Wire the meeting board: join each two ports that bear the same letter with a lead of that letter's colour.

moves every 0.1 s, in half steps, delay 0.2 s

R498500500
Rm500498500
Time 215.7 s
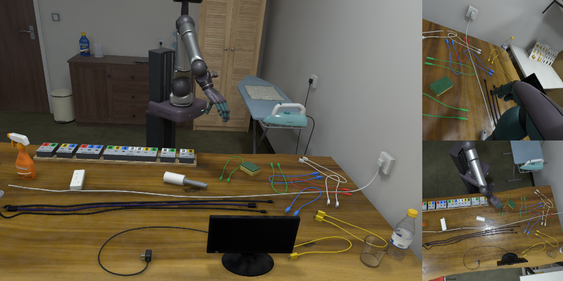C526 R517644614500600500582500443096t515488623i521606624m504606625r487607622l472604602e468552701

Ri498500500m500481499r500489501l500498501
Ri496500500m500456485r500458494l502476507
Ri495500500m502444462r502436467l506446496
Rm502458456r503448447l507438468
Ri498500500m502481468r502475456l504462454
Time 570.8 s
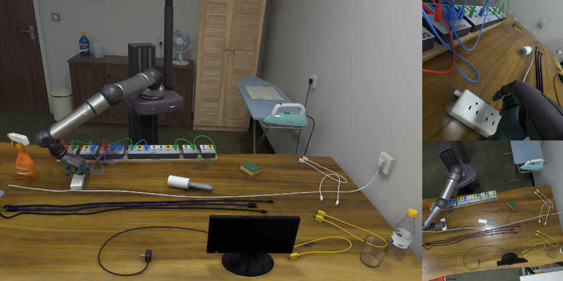C526 R357716576500600500597500522048t515503625i515590626m506543574r490540565l479539559e391624615

R507454520
hold
hold
hold
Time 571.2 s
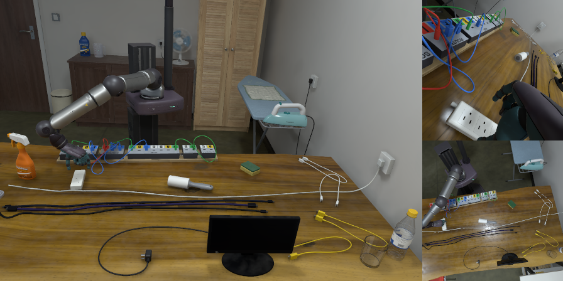C526 R358706579500600500598500522048t515503625i515590626m506543574r490540566l479539560e394615615

hold
hold
R504484506t500504500i499496500
R511464511500502500500
R529430520500506500500i500497500
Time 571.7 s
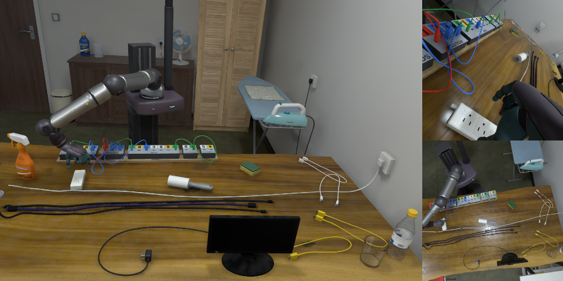C526 R358706579500600500598500522047t515504625i515589626m506543574r490540566l479539560e394615615

R548402533500512500500t500503500i500497500
R574390544500522500500t500503500i500497500
R597394553498532500500t500503500i500496500
R621418554498536500500t500503500i500496500
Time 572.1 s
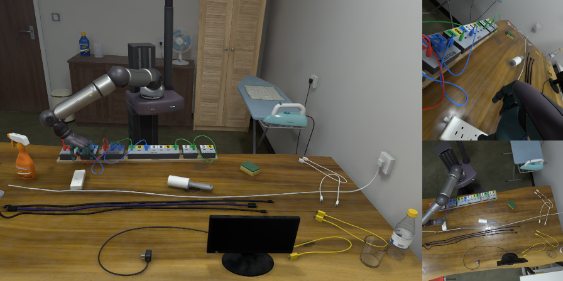C526 R365691584500600500599500516041t515508625i515585626m506543574r490540566l479539560e404599616

R639442551498538500500t500503500i500496500
R651466548498536502500t500503500i500496500
R655476544496534502500t500503500i500495500
R657482544494532502500t500503500i500495500
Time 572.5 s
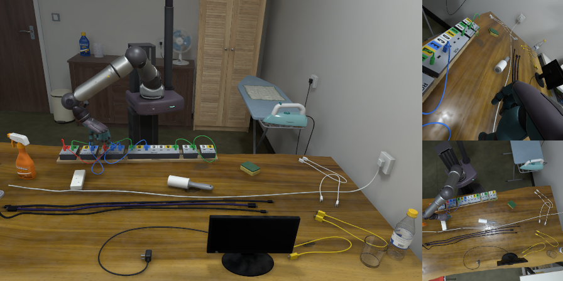C526 R388680592499600498600501493035t515512625i515580626m506543574r490540566l479539560e425578624

R656486542492532502500t500504500i500494500
R656490542492530504500t500504500i500494500
R656494540492528504500t500504500i500493500
R658494538490528507500t500504500i500493500
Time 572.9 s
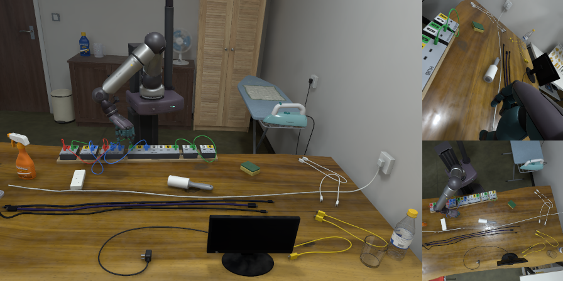C526 R416677599496600494596502474028t515516625i515574626m506543574r490540566l479539560e443564639

R658496538490528509500t500505500i500493500
R658496538488528509500t500505500i500493500
R656498538489528511500t500505500i500493500
R656498538489528511500t500505500i501493500
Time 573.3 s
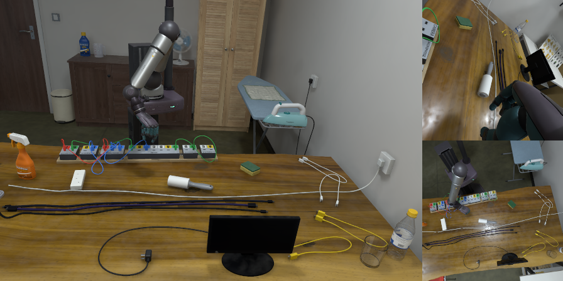C526 R444676605490599489590505457018t515521625i515565626m506543574r490540566l479539560e455553660

R656500538489528515500t500505500i501493500e536482606
R656500540487528515500t500506500i501493500e549498599
R656502542487528519500t500506500i501493500e565514599
R657504544487528521500t500506500i501493499e571526592
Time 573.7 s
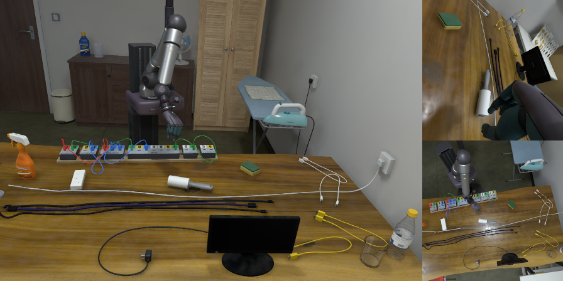C526 R471676611479597485581508442009t515527625i516557626m506543574r490540566l479539560e461550679

R657506546485528521500t500506500e570534576
R651508546483528523500t500506500e569540556
R645512550485528525500t500506500e572548540
R637516557488526529500t500506500e578560530
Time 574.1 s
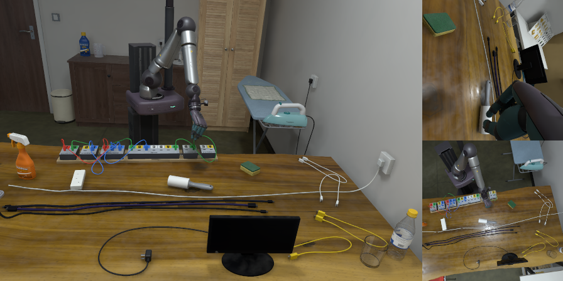C526 R499677618465592482568512428000t515534625i517550625m506543574r490540566l479539560e473554692

R631520559490526529500t500506500e583572524
R624526567490528531500e587586521
R614534576490528533500t501510497i502491497m500500499r500500499l500500499
R597546593492526534500t501513495i502487495m500500497r500500497l501500497
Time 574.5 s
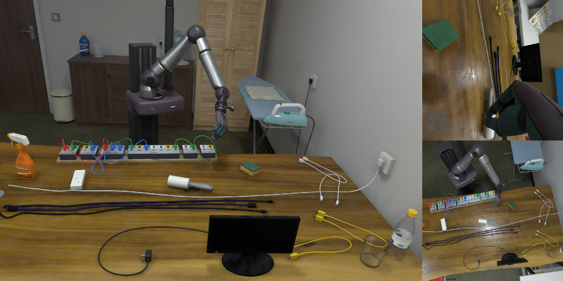C526 R522681628446583484553518417000t515539625i517551626m506543574r490540566l479539560e487566697

R576558608492526536500t500505498i500495498
R544576620494524534500i500496499m500500497r500500497l501500497
R517590621496522532500m500500497r500500497l500500498
R487604603497518526500t501504498m500500497r500501498
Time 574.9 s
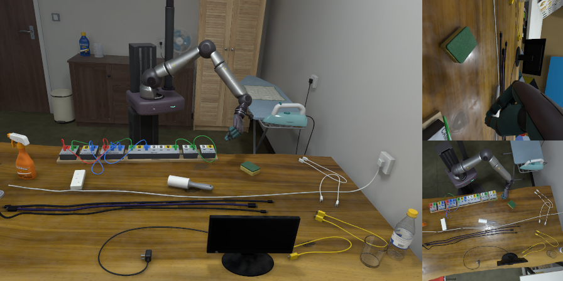C526 R537692650426566491532523408000t514540625i517551625m506543571r490540562l479539556e502587702

R468610582499514522500l500501499
R459600548499508514500
R459578524500504508500i501496499
R468552506500502502500
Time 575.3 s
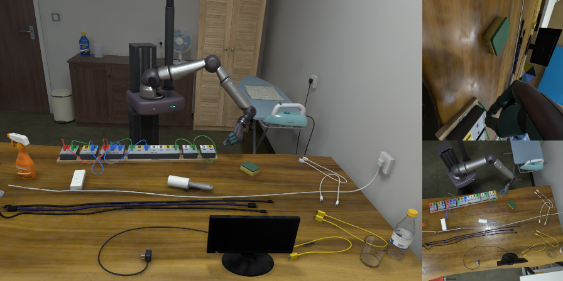C526 R533709663418557496522526406000t515539624i517551625m506543568r491541561l479540555e509606707

R476530501
R486514499500502500500i500497499
hold
hold
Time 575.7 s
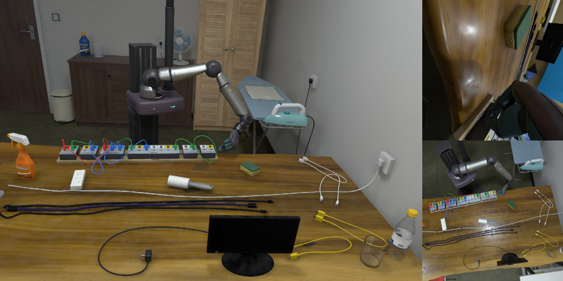C526 R529716664417555497521526406000t515539624i517550625m506543568r491541561l479540555e509610708

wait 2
Rt501504499
Ri501498499
R496498500
Rt500504498
Rt500503499i500501500m500500501r499500501
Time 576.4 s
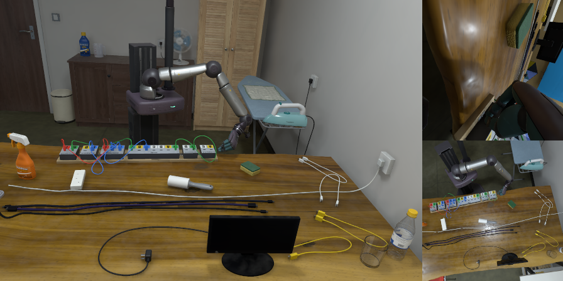C526 R529716663417555497520526406000t515538624i518549625m506543568r491541561l479540555e510610707

Rm500500502l500499501
Rt500505499i500501500m500500501
Rt500505498
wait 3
R492502498m500500499r500500499l500501499
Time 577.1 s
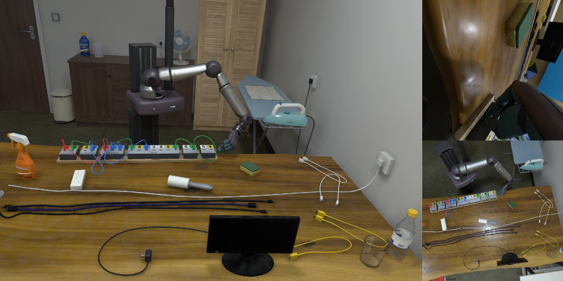C526 R528716663417555497520526406000t514538624i518548625m506543569r490541562l478539556e509610707

R488504495
R480506493
R474508491
R470508492
R468506492
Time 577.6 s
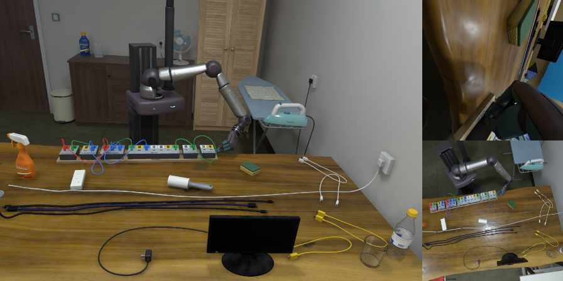C526 R526717662417555497520526406000t514538624i518548625m506543569r490541561l478540555e509609707

R469504490
R465502488t500509497i501496498l501500500
R459502484t501521491i504483491
R453500480t501531483i506472482m500501498r500501498l501500498
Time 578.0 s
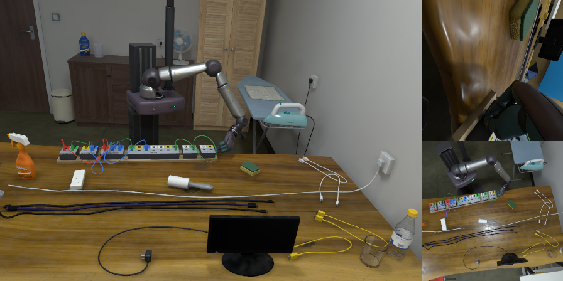C526 R523718661417556497521526406000t517539623i518549625m506543569r490541561l478540555e509608708

R447502477t500531482i507473481m500500497r500501497
R441502477t500531483i507473482m500500497
R435500475i507473483m500500497r500501498l500501498
R430500474t500532484r500501498
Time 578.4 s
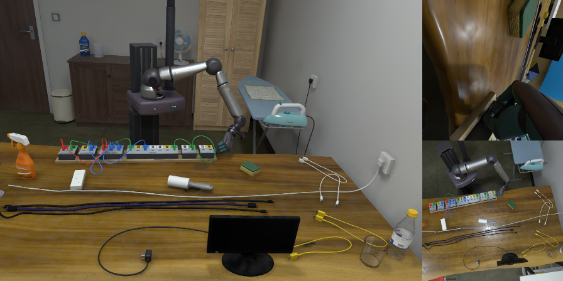C526 R521718659418558497522526406000t520540622i517547623m506544566r490542558l479540553e509605707

R428502470t495499502i500505503m500500509r500498508l500498507
R432502474t495500501
R432502474t494502501
R428504472i499504501
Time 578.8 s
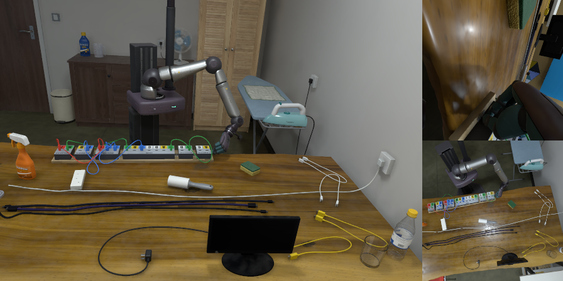C526 R516718656419558497522526406000t521538624i518548624m506543572r490540564l478539558e508603707

R424506470t493503500
R422506470t493504500
R424504470t493506498i500497499
R424504470t495519492i502485493m500500497r500501498l501501498
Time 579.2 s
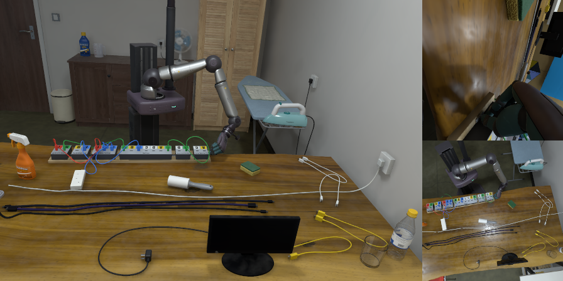C526 R512718653419558497522526406000t523538625i518548624m506544574r490540566l478539560e508601706

R424504470t497531484i505473484r500500497
R428504474t497535482i506472482m500500497l501501497
R437502479i505474483m500500497r500500497l501500497
R445500485m500500497r500500497
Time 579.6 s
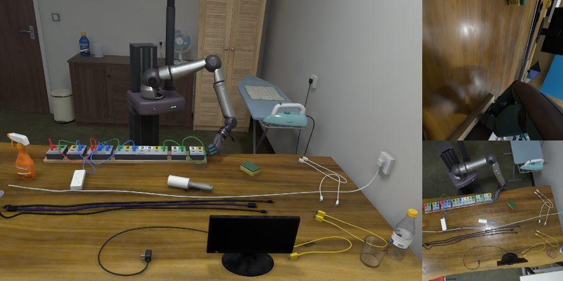C526 R506718649419558497522526406000t525539624i518543623m506544571r490540563l479540558e507601705

Rm500500497r500500497l500500498
R455500490m500500497r500500497l500500498
Rm500500497l500500498
Rm500500497r500501497l500501498
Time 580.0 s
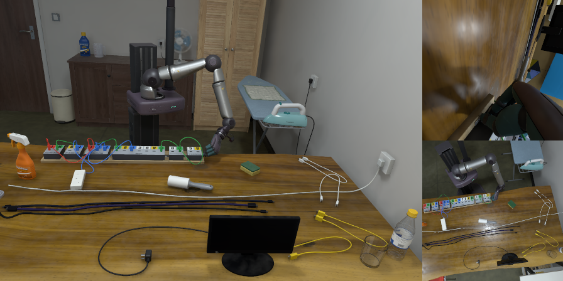C526 R504718648418558497522526406000t525539624i518543622m506544567r490540560l479540555e507601705

Rm500500497l500501498
Ri505476484l500501498
Rm500501498r500501499
Rl500501499
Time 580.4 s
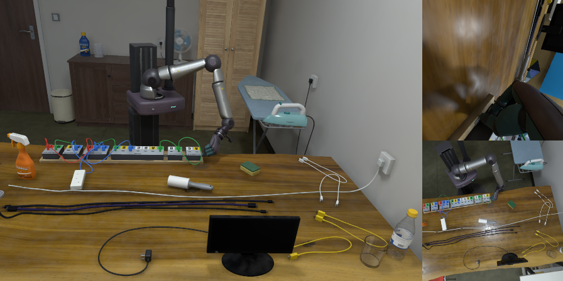C526 R502718648418557497521526406000t525540624i518543623m506544564r490541557l478541552e507601705

Rr499501499
Rr499501499
hold
R480500495r500501499
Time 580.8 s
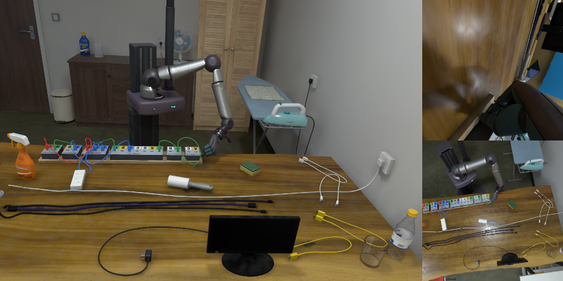C526 R501718648418557497521526406000t525540624i518544623m506545563r490542556l478542551e508601705

R477500489
R473500483
R469500480
R465500478
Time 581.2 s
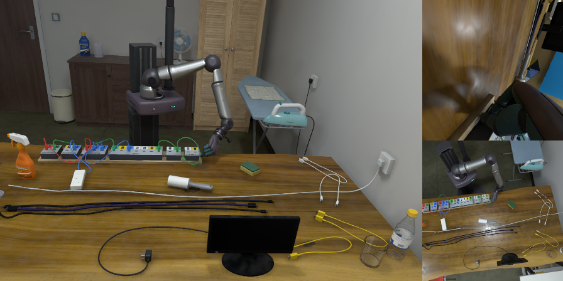C526 R501718647417556497521526406000t526540624i518543623m506545563r490543556l478542551e508601704

R461500476
R457500474i505477485
R454502472
R452502473
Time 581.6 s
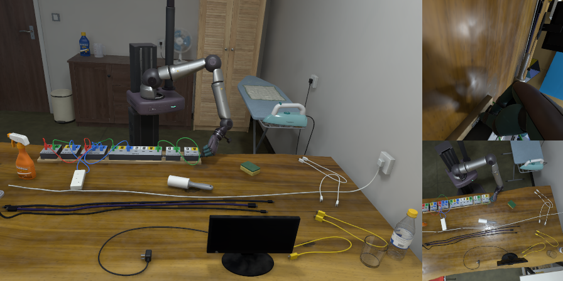C526 R500718644418557497522526406000t527540624i519540621m506545563r490543556l478542551e508600703

R448502471
R448502473t492530484i504481487
R451502479
Ri504484489
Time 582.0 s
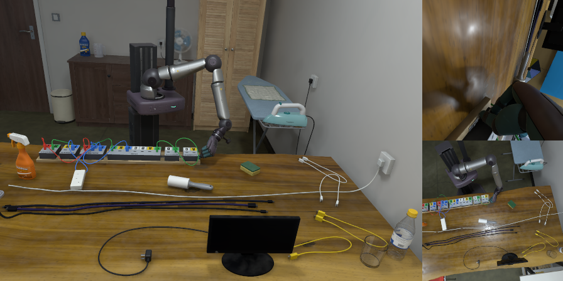C526 R498718641418557498521526406000t529542623i519536619m506545563r490543556l478542551e508600701

Rt492530484
hold
R464502492
hold
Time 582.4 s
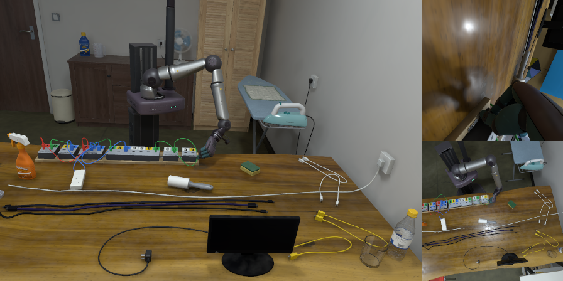C526 R497718640418557498521526406000t529543623i519536619m506545563r490543556l478542551e508600700

hold
R486502497
R504502498
R524498499
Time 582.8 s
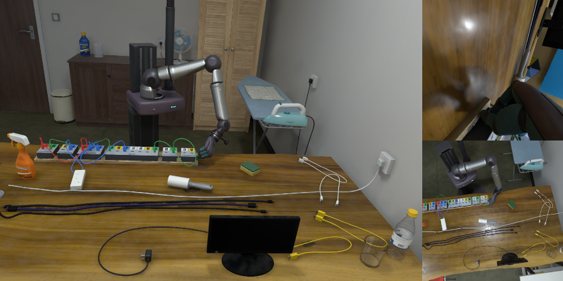C526 R495718639417556498520526406000t529545622i519537620m506545563r490543556l478542551e508601700

R540492500i504482488
R546480502i504481487
R536472504
R522476503t491524487
